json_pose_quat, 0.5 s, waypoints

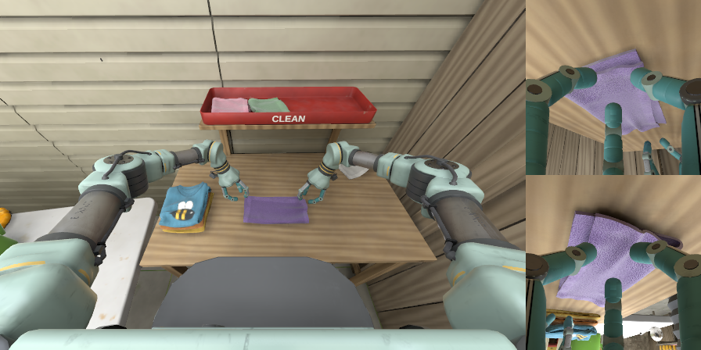R 545 -188 64, -16 35 -92, -98 8 20, 36, tips 0 -26 147, 22 13 147, -23 13 147. L 559 99 64, -14 -36 -92, 98 8 -18, 36, tips 0 26 146, 22 -13 147, -22 -13 147. Base. Head 0 48. Camera 107 -1 701, 66 0 -75, 0 -100 0
{"right": {"position": [0.545, -0.188, 0.064], "rotation": [0.056, -0.650, 0.734, 0.188], "gripper": 0.036, "thumb": [0.000, -0.026, 0.147], "index": [0.022, 0.013, 0.147], "middle": [-0.023, 0.013, 0.147]}, "left": {"position": [0.559, 0.099, 0.064], "rotation": [0.067, 0.653, 0.731, -0.184], "gripper": 0.036, "thumb": [0.000, 0.026, 0.146], "index": [0.022, -0.013, 0.147], "middle": [-0.022, -0.013, 0.147]}, "base": [0.000, 0.000, 0.000], "head": [0.000, 0.838]}

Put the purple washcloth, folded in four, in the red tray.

{"right": {"position": [0.554, -0.168, 0.109], "rotation": [0.061, -0.679, 0.724, 0.102], "gripper": 0.040, "thumb": [0.000, -0.030, 0.147], "index": [0.025, 0.014, 0.147], "middle": [-0.025, 0.014, 0.147]}, "left": {"position": [0.521, 0.083, 0.109], "rotation": [0.094, 0.520, 0.843, -0.098], "gripper": 0.041, "thumb": [0.000, 0.029, 0.146], "index": [0.025, -0.015, 0.147], "middle": [-0.025, -0.014, 0.147]}}
